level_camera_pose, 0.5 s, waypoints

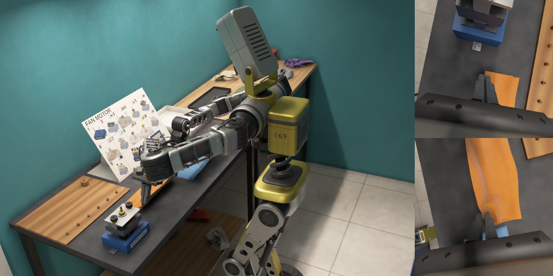R -202 920 1417, -22 93 -31, -87 -4 50, 8. L -300 921 1243, -21 93 -31, -87 -4 49, 2. Base. Camera 970, -3 47 88, 100 7 0
R449730604478593469413496550008 L425730561479593469413496549002 B500500500

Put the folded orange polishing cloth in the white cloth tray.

R441699613464588469414482548007 L417699570464588468414483549000
